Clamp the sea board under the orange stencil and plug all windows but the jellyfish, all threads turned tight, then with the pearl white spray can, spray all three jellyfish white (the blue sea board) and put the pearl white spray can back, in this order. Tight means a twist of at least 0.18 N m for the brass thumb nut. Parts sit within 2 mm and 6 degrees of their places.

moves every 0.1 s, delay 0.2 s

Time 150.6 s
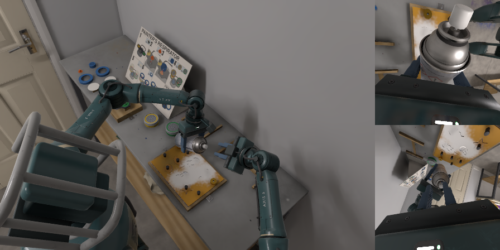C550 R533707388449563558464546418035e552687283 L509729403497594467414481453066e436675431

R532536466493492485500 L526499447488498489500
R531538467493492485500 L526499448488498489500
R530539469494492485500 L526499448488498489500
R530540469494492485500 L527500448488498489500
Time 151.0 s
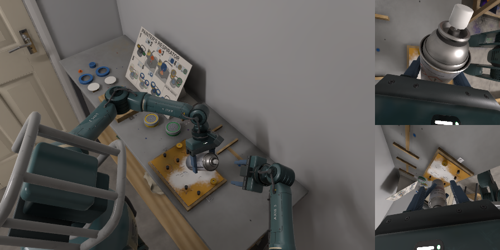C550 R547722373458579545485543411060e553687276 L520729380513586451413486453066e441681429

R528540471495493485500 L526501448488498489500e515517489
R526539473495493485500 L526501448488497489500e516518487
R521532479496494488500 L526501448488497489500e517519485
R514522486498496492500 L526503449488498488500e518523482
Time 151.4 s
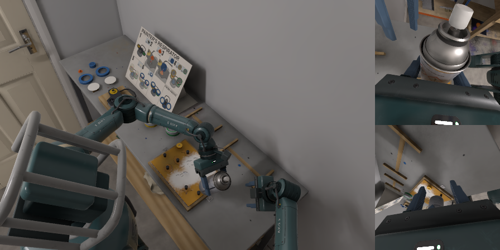C550 R560739360473590534504537407060e553689270 L531729358527573437413491452066e448688424

R507512493499498495500 L526506450489498488500e517524480
L525509452489497488500e516528477
L520516459490498490500e512530477
R500499500 L516521469492498491500
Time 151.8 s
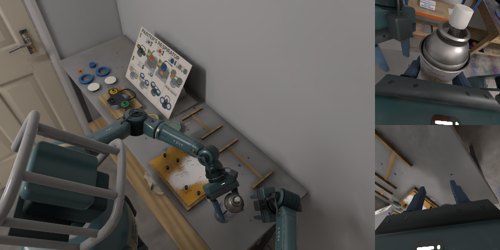C550 R563746356479593531511534407060e552690268 L542731336540555427413497450066e455699415

L510523482495499494500
L504522492
L501517499
L500512500
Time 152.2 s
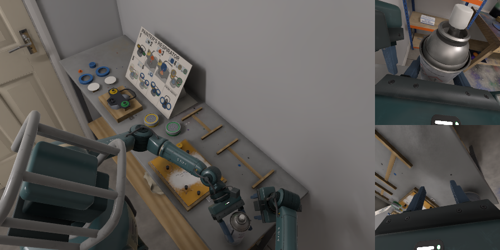C550 R563745356479593531511534407060e552690268 L547740327545545423414500449066e457710408

L500507500
L499504500
L499504501
hold
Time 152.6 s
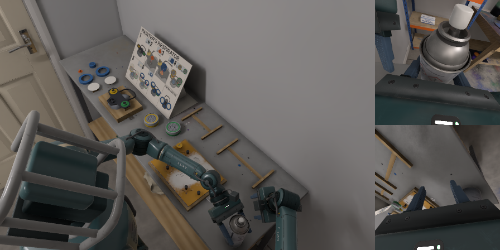C550 R563745356479593532511534407060e552690268 L547743327546545423414501449066e457712407

L500504500
hold
L500504500500500500534
hold
hold
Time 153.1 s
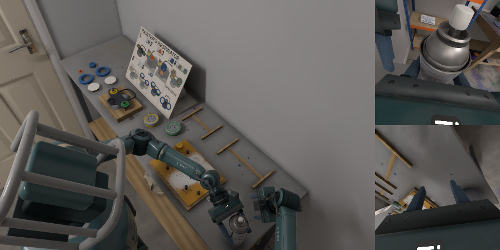C550 R563745356479593532510534407060e552690268 L547743327546544423414501449066e456712407

hold
hold
hold
hold
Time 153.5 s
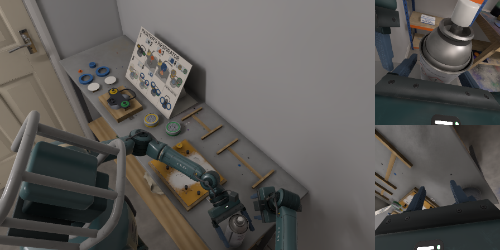C550 R563745356479593532510534407060e552690268 L547744327546544423414500449099e456713407

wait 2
L499499502
L497497506
L492492514
L487487520
L485482525
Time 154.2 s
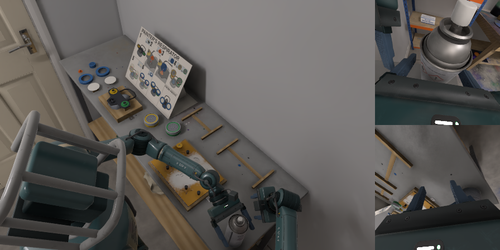C550 R563745356479592532510534407060e552690268 L546743328546544423414500449100e455712408

L484478526
L485473525
L487471522
L490476516
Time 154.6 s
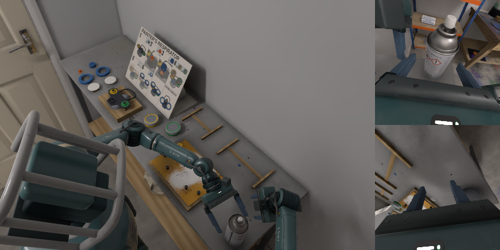C550 R563745356479592532510534407060e552690268 L539735340546545423414501449100e446707419

L494484510
L497492505
hold
hold
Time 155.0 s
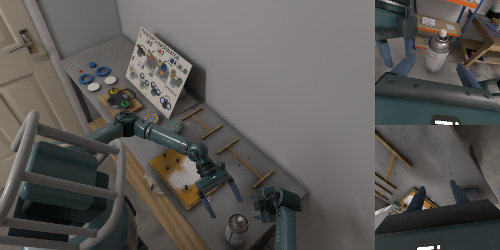C550 R563745356479592532510534407060e552690268 L536726346546545423414501449100e443703423

hold
hold
hold
hold
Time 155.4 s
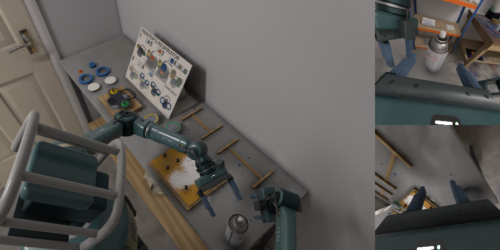C550 R563745356479593532510534407060e552690268 L535725346546545423414501449100e443703423

hold
hold
hold
hold
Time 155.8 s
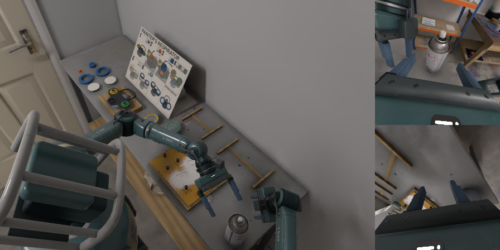C550 R563745356479593532510534407060e552690268 L535725346546545423414501449100e443703423

done
